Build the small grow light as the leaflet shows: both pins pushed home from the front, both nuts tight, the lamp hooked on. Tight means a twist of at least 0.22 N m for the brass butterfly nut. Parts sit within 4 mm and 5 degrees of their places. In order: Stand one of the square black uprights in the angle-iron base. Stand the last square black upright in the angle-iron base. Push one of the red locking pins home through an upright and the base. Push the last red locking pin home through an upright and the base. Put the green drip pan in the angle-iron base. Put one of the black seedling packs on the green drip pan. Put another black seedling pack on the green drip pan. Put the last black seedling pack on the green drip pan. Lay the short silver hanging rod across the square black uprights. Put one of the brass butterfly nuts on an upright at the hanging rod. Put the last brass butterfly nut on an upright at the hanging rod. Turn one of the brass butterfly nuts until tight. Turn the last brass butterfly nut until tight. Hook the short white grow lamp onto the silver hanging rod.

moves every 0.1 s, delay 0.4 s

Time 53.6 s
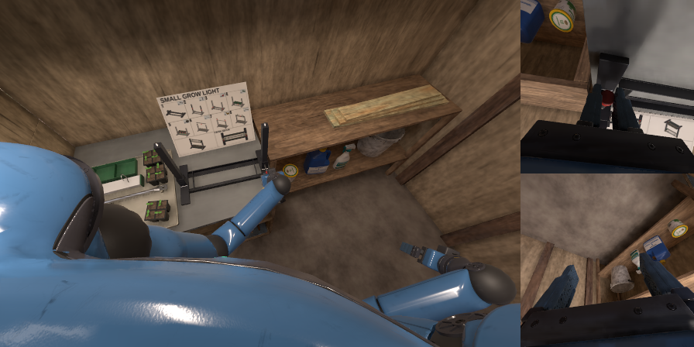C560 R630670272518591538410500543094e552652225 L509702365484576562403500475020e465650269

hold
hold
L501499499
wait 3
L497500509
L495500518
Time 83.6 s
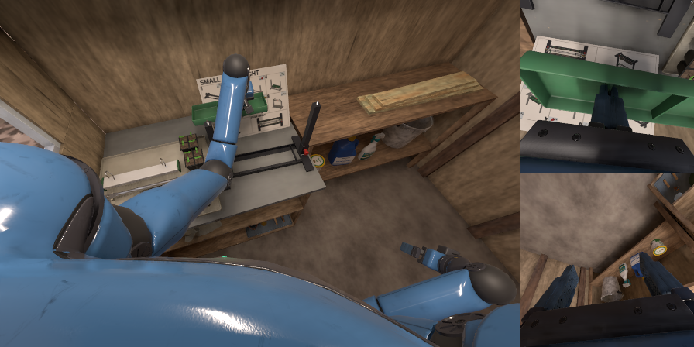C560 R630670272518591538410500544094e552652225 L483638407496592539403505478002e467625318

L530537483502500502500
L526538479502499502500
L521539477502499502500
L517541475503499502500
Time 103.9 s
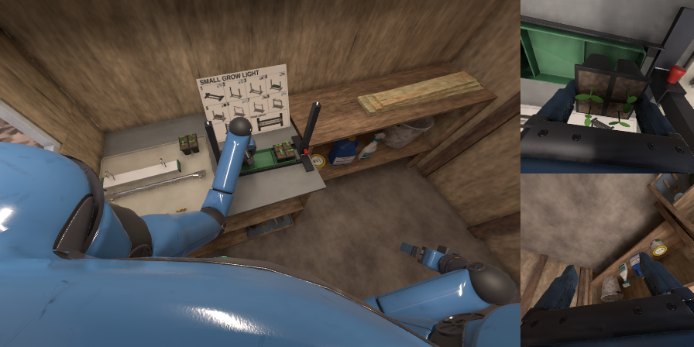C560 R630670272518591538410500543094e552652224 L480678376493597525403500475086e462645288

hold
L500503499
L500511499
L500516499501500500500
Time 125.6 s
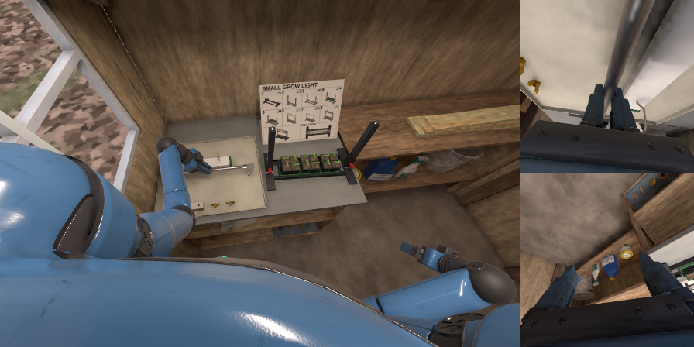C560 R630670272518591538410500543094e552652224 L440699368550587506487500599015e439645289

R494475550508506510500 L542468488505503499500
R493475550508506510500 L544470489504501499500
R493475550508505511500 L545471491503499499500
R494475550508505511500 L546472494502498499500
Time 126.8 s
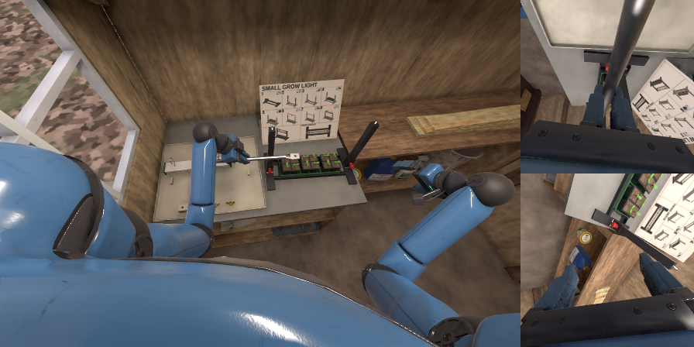C560 R622642332495579562434451557094e581645251 L489661359549585518492484598015e454649279

R496477543507506509500 L545471509499497499500
R497482533506505507500 L544472510499498500500
R498488522504503505500 L544472511498498500500
R499493511 L545472512498498499500
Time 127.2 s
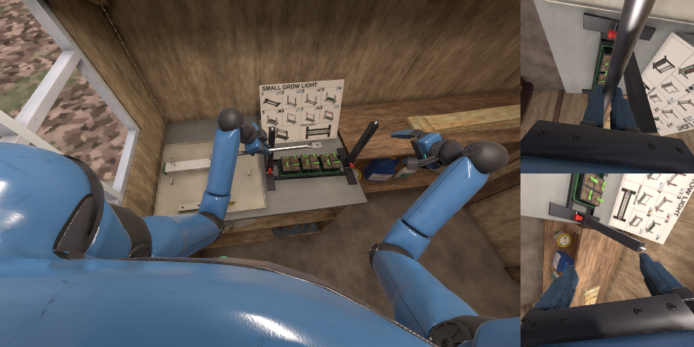C560 R620631354489570570448436556094e586638264 L510649361548585520486485598015e462646288

L545474514498499499500
L545477516497501499500
L544481518496502499500
L541491520495504499500
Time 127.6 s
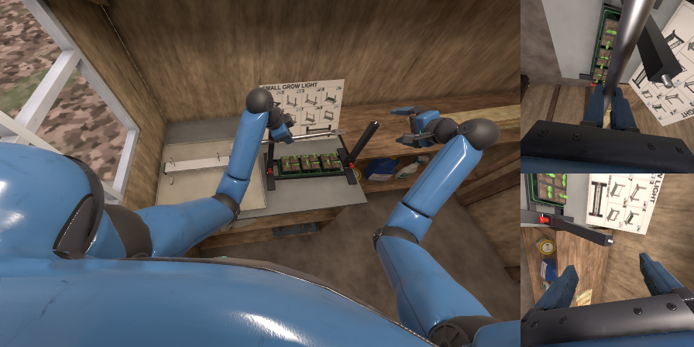C560 R618623370487563576460426554094e588633272 L530637366547586519482488598015e474637299

L536502519495506499500
L523510514496506499500
L510514509497505499500
L502509504499503499500
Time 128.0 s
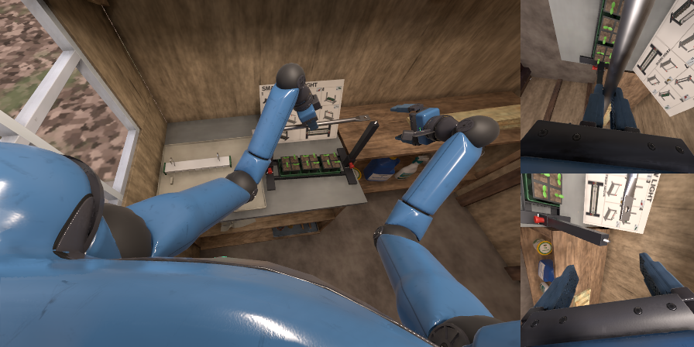C560 R618623371487563577460426554094e588632272 L550627374548587515483493598015e487624311

hold
hold
hold
L501502501
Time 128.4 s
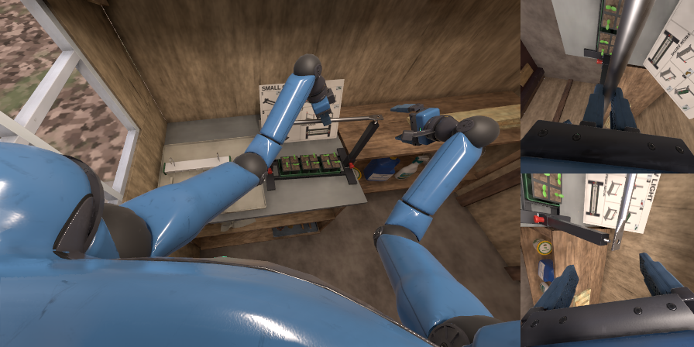C560 R618623370487563577460426554094e588632272 L561631380549587504491500600015e492614317

L501505501500501500500
L501505501
L501504501
L500503500
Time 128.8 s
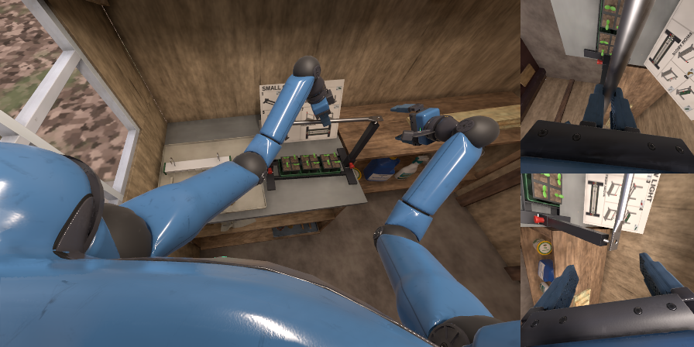C560 R618623371487563577460426554094e588632272 L562632380550587504492500600015e493614317

L500503499
L500504499
L500505500500500499500
L500506500
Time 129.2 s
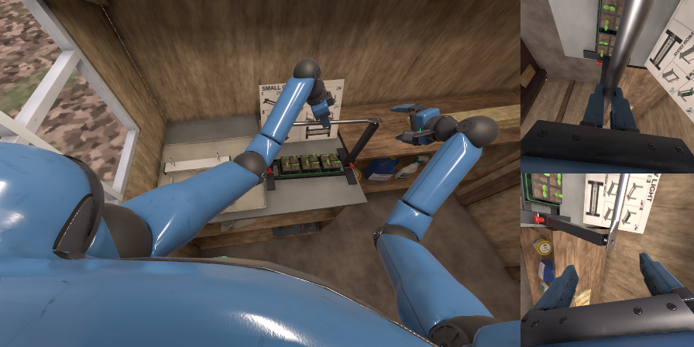C560 R618623370487563577460426554094e588632272 L562634381550587503493500600015e492614317

L499507500
L499508499
hold
hold
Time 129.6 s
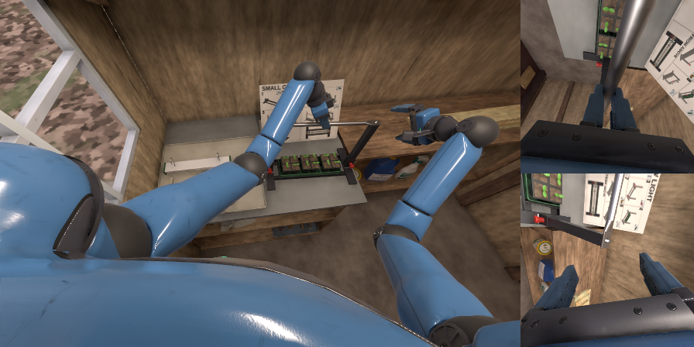C560 R618623371487563577460426554094e588632272 L562636381549587503493500600016e492614317

hold
R489498497500497502500 L500504500
R475495492500493505500 L500501500
R462493488500489507500 L499500500
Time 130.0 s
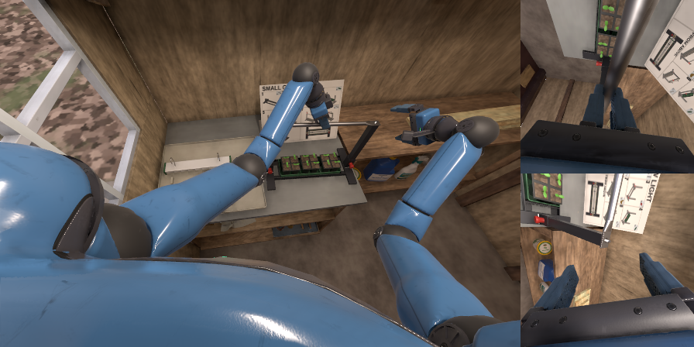C560 R618622371487563577460426554094e589633273 L562636381550586504493499600016e492615317

R453490485500487509500
R449489483500486510500
R448489482500485510500
R449489482500485510500
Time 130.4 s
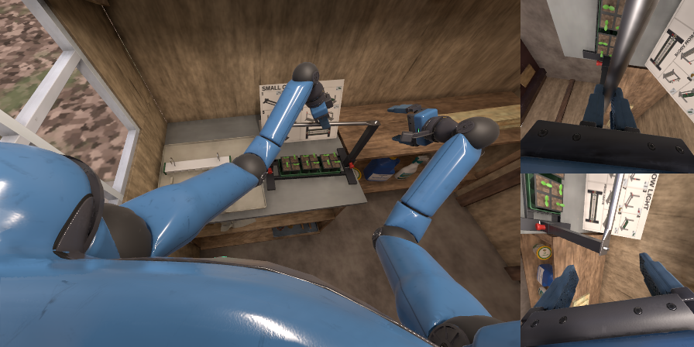C560 R612622369481562576460424552094e587633272 L562636381551586504493500600015e492615317

R449489482500485510500 L500500500
R449489481500484510500
R450488481501484510500
R452489482500486509500
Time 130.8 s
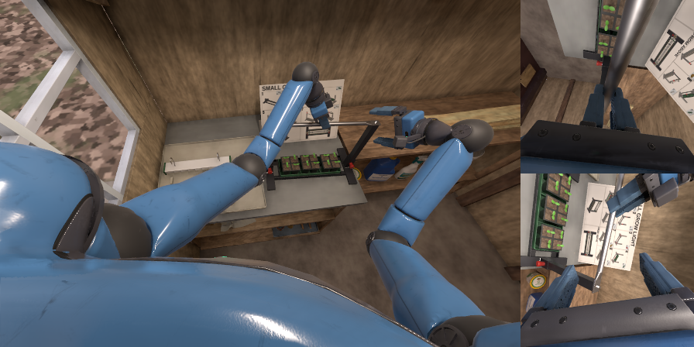C560 R591617361457558570461419543094e584636270 L562636381551586503493500600015e492615317

R456489483500487509500
R466491487500489507500
R477495491500492505500
R488497495
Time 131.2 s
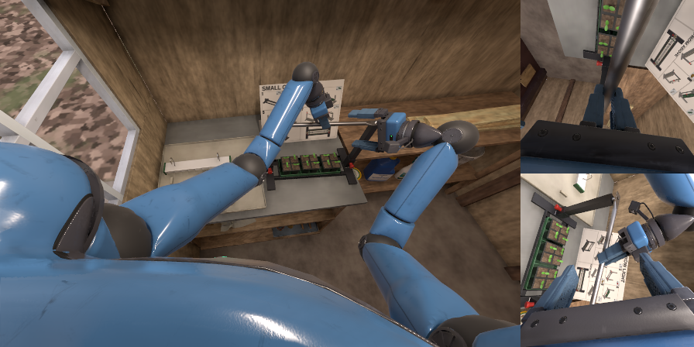C560 R569612353435549558464413534094e579638268 L562636381551586503493500600015e492615317

R496499498
hold
hold
L500500499
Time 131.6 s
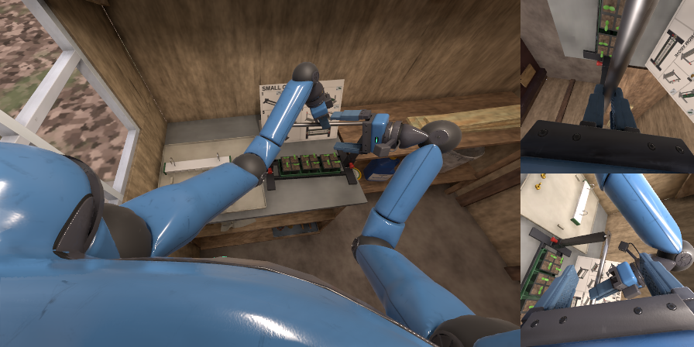C560 R554609347422542546468410529094e575640268 L562636381551586503493500600015e492615317

L500500498500499501500
hold
hold
hold
L499499500499500502500
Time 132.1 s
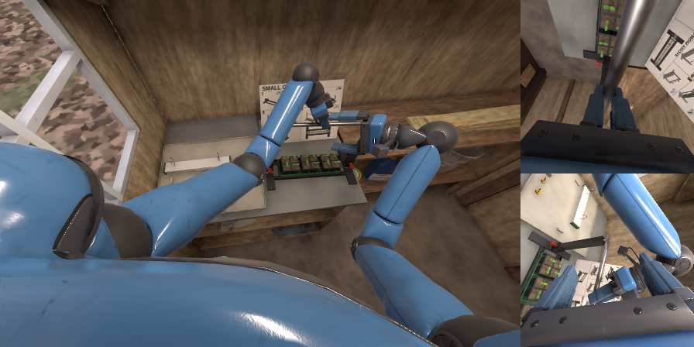C560 R553609347421542546469410529094e575640268 L562636381551586503493500600015e492615317

L499498500
L500498500500500502500
hold
hold
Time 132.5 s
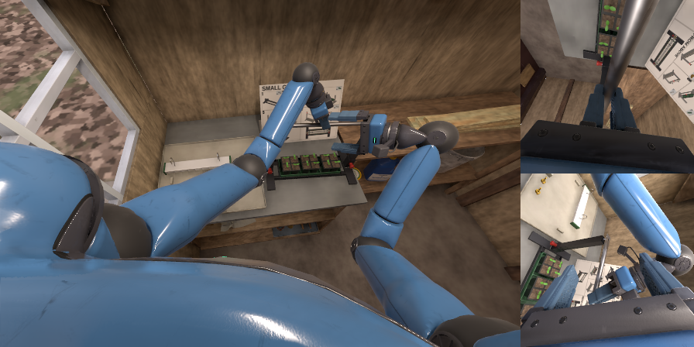C560 R553609347421542546469410529094e575640268 L562636380550586504492500600015e492616316

hold
hold
L500500500
L500501500500500500500
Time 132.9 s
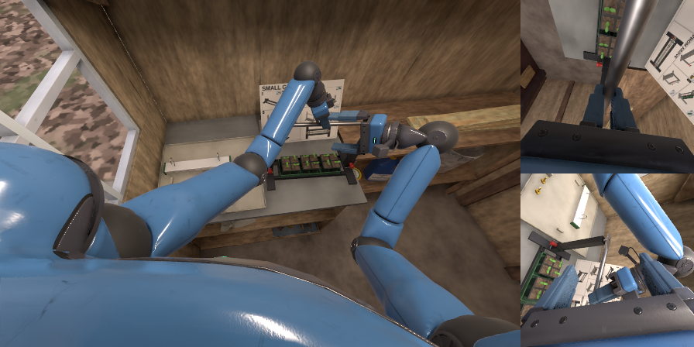C560 R553609347421542546469410529094e575640268 L562636380549587503492500600015e493615317

hold
L499501499500500500500
L499501499500500499500
L500501500
L500501500
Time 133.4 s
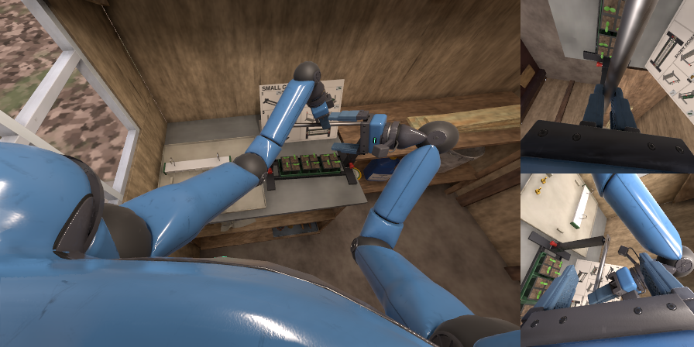C560 R553609347421542546469410529094e575640268 L562636380549587503492500600015e493615317

L500502499500500499500
L499503499
L499503500501500499500
hold
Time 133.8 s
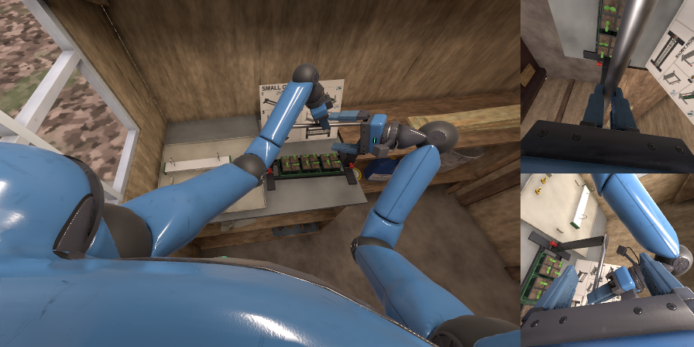C560 R553609347421542546469410529094e575640268 L562637380551586503492501600015e492616316

hold
hold
L500501500500500500525
hold
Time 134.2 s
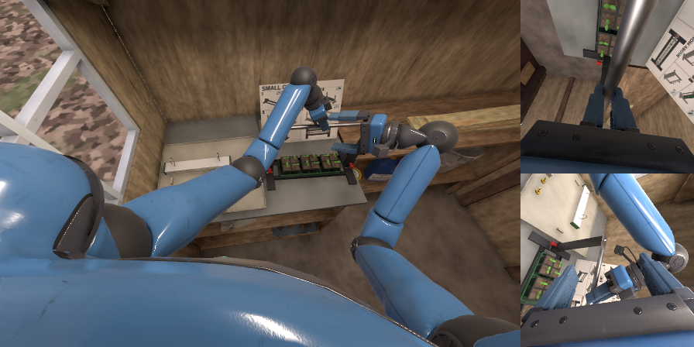C560 R553609347421542546469410529094e575640268 L562638380552585504492500600015e491617316

hold
hold
hold
hold
hold
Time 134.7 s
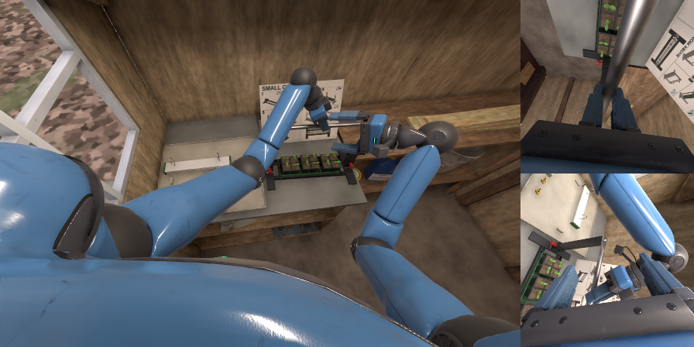C560 R553609347421542546469410529094e575640268 L562638380552585504492500600025e491617316

hold
R507508494501502497500 L496493499
R516517488502505493500 L491485499
R525526480502506489500 L487479499
R531532474503507486500 L486477498
R534534472503507485500 L489481498
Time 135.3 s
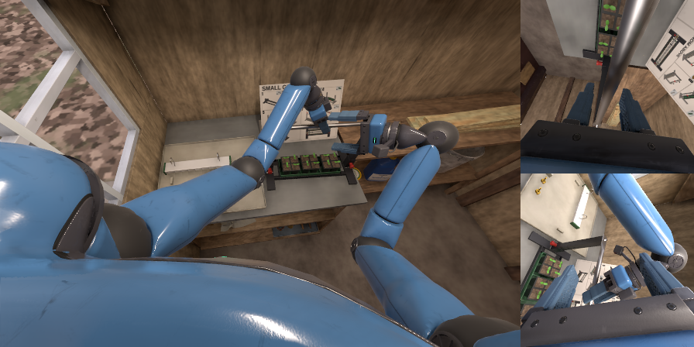C560 R553609346422542546468410529094e575640268 L562638380552585504492500600040e491617315

R535534472502506484500 L492486499
R536534471502505484500 L495493500499500500500
R536534471501504483500
R536532471500503483500
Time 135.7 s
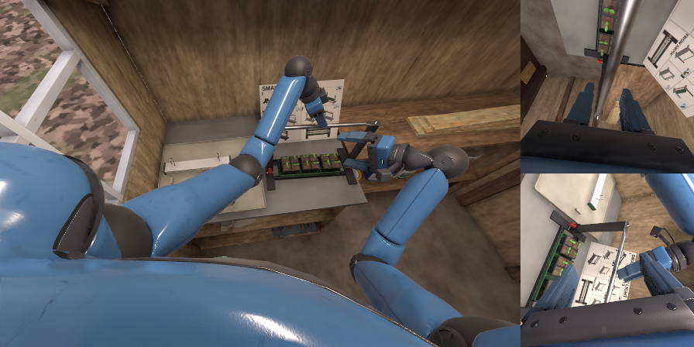C560 R565622337435553555456415529094e574645257 L557629380553585504492500600040e489617317

R537531469500502483500
R537530468499502483500
R538529467498502483500
R538528466496501483500
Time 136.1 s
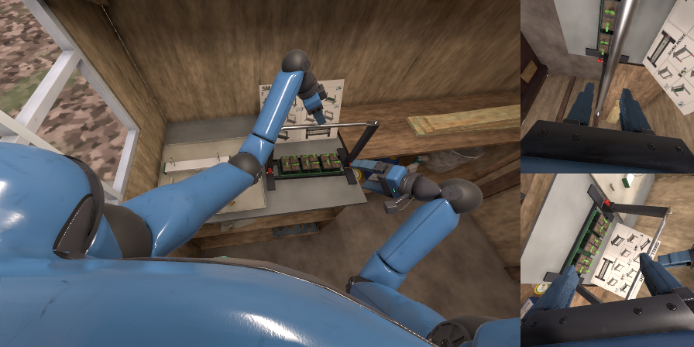C560 R581637324454565561438428530094e569650243 L555627380553585504492501600040e489616318

R538527465495501483500
R538526464494502483500
R537524462493502483500
R536523460491501483500
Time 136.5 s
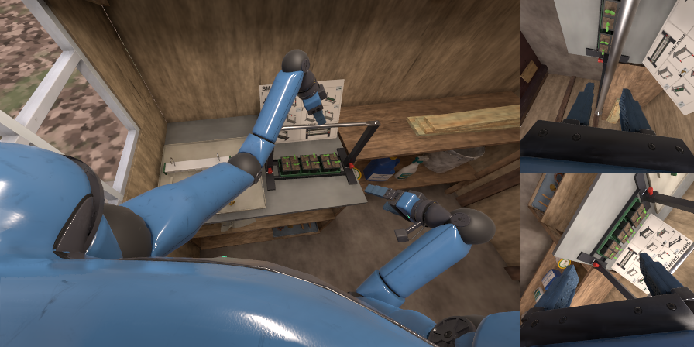C560 R598650310473575561423446533094e564652233 L555627380553585504492501600040e489616318

R535521458490501484500
R532519459490502485500
R528516462490502487500
R522512469492501490500
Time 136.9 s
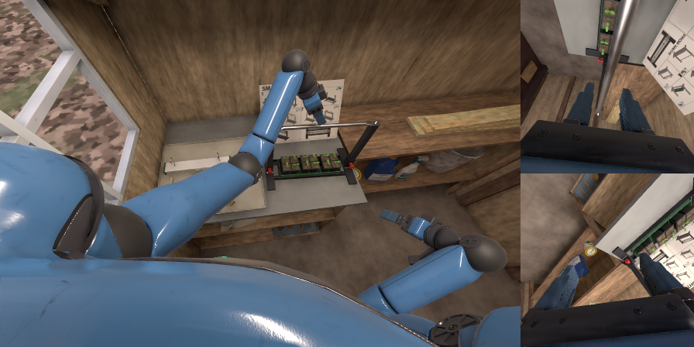C560 R614661294495584554413470538094e558652228 L555627380553585504492501600040e489616318

R515508478494501493500
R507504489
R502501497
hold
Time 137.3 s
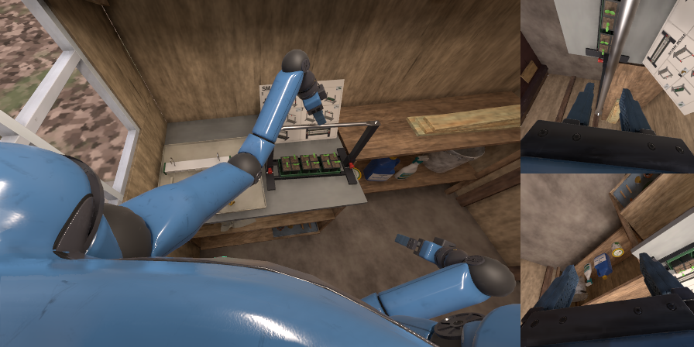C560 R627669276513590542410494542094e554652225 L555627380553585504492501600040e489616318

hold
hold
B500500501
B500500509
B500500524
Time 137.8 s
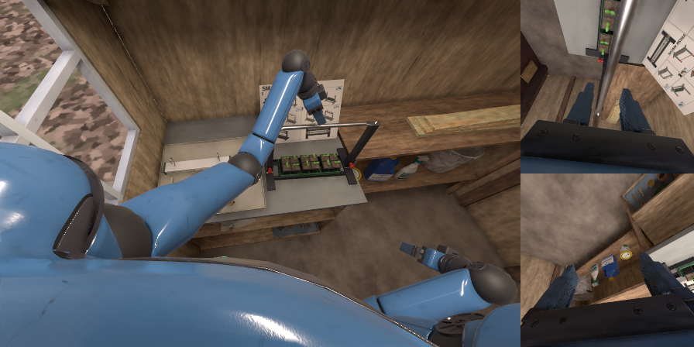C560 R630670272517591538410499543094e552652225 L555627380553585504492501600040e489616318

B500501541
B500501553
B500501561
B500501564
L500499499 B500500562
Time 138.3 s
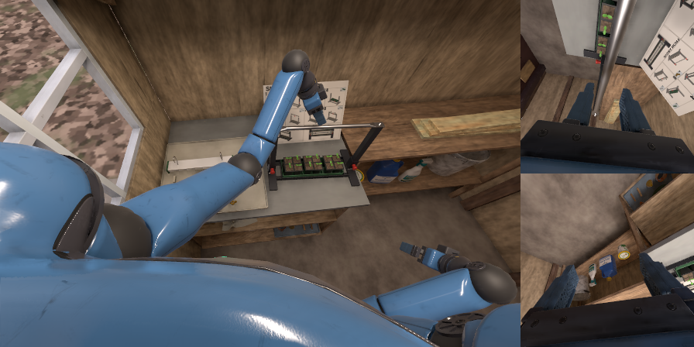C560 R630670272517591538410499543094e552652225 L555627380552585504492500600040e488616318

B500500554
B500500543
B500500528
hold
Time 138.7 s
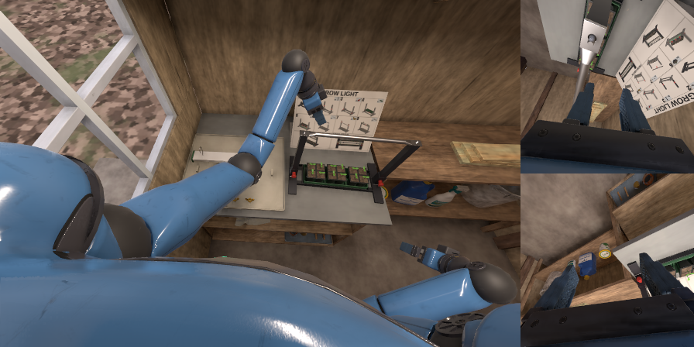C560 R630670272518591538410499543094e553652224 L555627380553585504492501600040e489616318

hold
L500501499500499500520 B500500500
L493506496499496501500
L485513492498493503500
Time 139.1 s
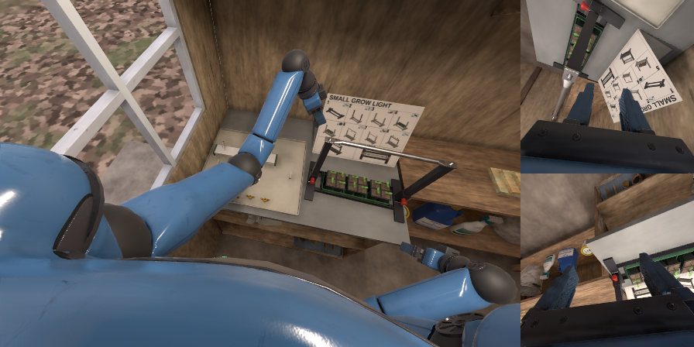C560 R630670272518591538410499543094e553652225 L555627380553585504492501600040e489616318

L476522488497489504500
L470530485496485505500
L468533483495483506500
L468534481495483506500
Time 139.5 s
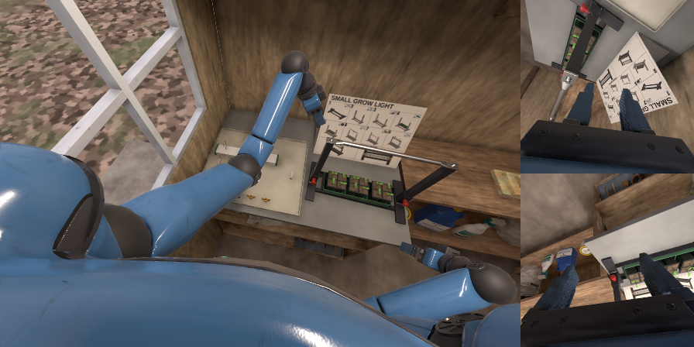C560 R630670272517591538410499543094e552652225 L554628379552585504490501599042e488618317

L467534480495484506500
L466534480495484506500
L465533479495484506500
L464533478495484507500
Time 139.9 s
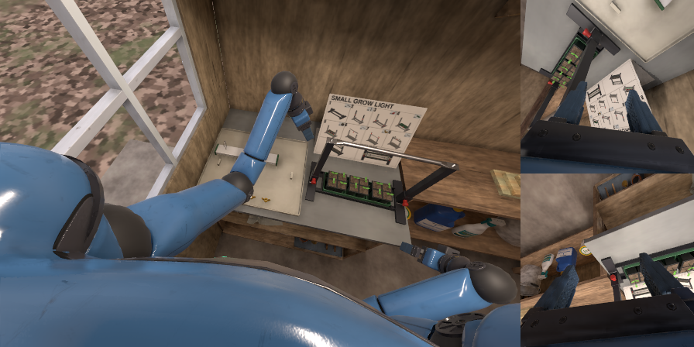C560 R630670272518591538410499543094e553652225 L542640373544589510469505595060e482629308

L464531478495484507500
L464530478495484506500
L465530477495484506500
L465530477495483506500
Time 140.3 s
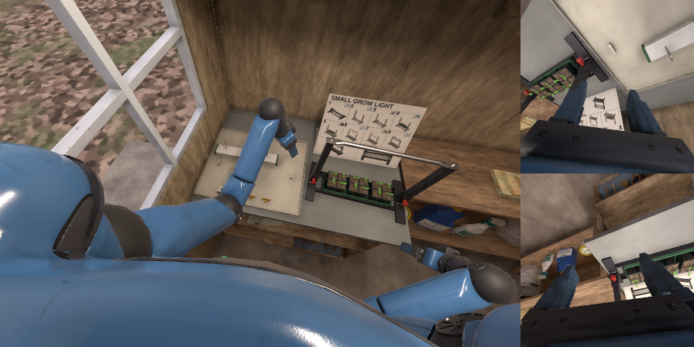C560 R630670272517591538410499543094e552652225 L527655364533593513445508583060e474640295

L466529478494483506500
L468529479494484506500
L470530481494484506500
L473531483494484506500
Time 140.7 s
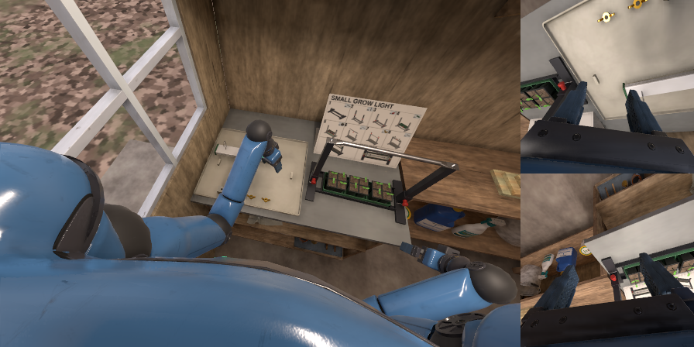C560 R630670272517591538410499543094e552652225 L511669354521597512426508566060e466647283

L479532486495485506500
L485530490495487506500
L490525493496490504500
L495518497497493502500
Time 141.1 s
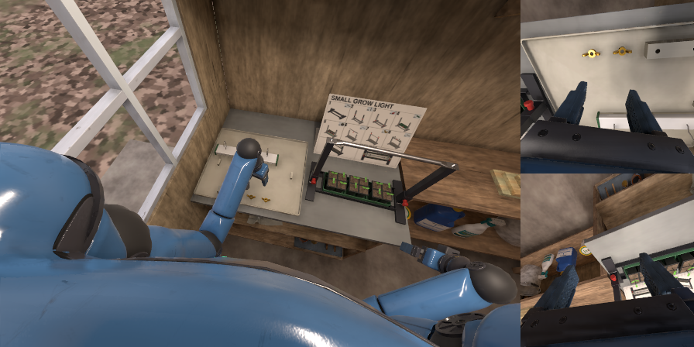C560 R630670272518591538410499543094e552652225 L496682345510599508410505544060e459651272

L498510499
L500502500500499501500
hold
hold
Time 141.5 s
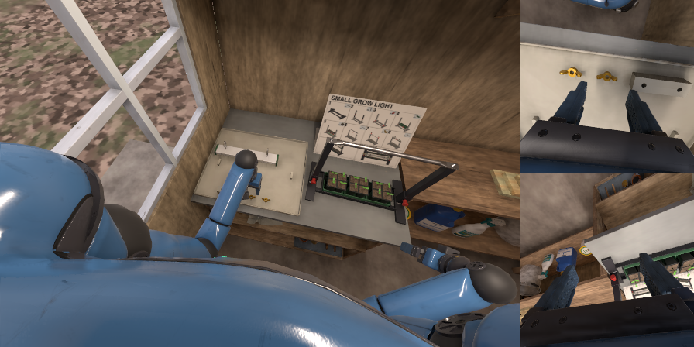C560 R630670272518591538410499543094e552652225 L489695340501600501403501525060e457651267

hold
L500500500
L501505500
L503514499
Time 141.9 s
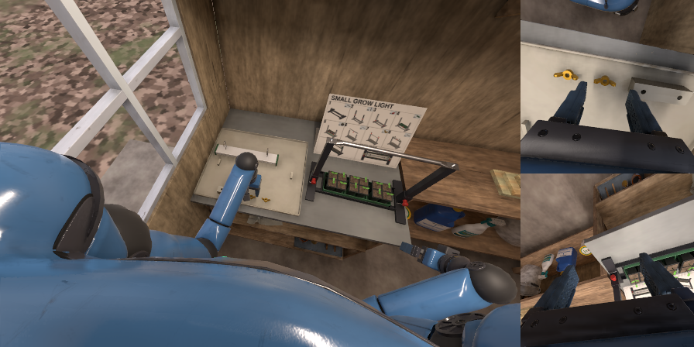C560 R630670272518591538410499543094e552652225 L488698339500600500402500522060e457651267

L504520499500499499500
L502522499
L500519499500500500500
L500515500
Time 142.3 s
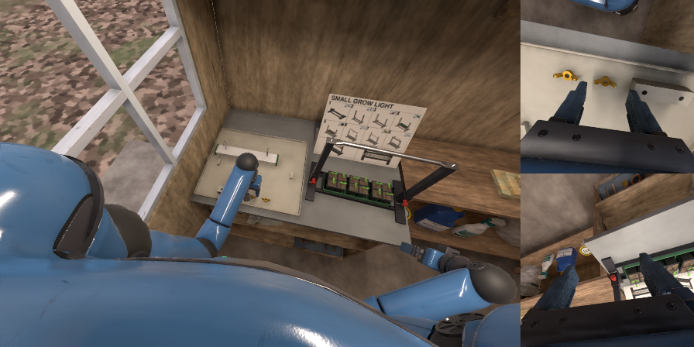C560 R630670272518591538410499543094e552652225 L489699339500600500402500522060e457651267

L500510500
L500504500
hold
hold
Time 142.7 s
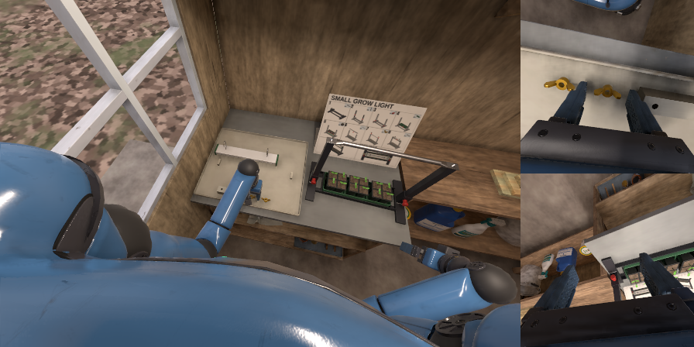C560 R630670272518591538410499543094e552652225 L490708339500600500402500521060e457651266

L500500500500500500460
L500500500500500500460
L500499500500500500460
L500499500500500500460
L500500499500500500460
L500500499500500500490
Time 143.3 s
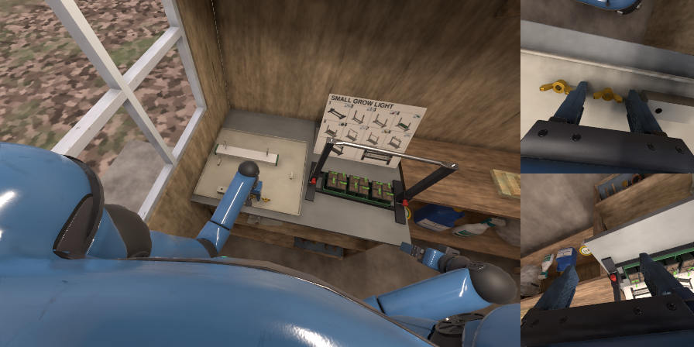C560 R630670272518591538410499543094e552652225 L490710339500600500402500521060e457651266

L500500500500500500490
L500500500500500500490
hold
hold
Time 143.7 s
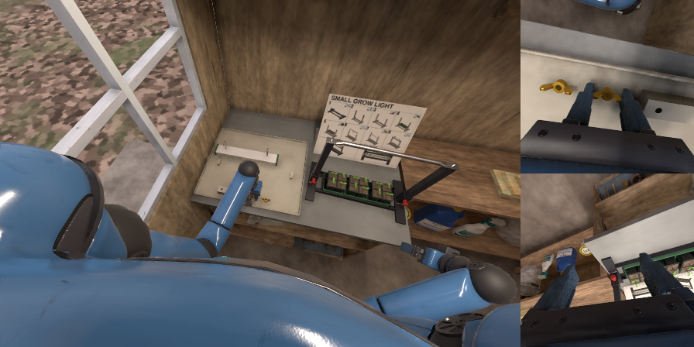C560 R630670272518591538410499543094e552652225 L490710339500600500402500521041e457651266

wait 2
L500489500
L500479500
L500477500
L500480500
L500488500
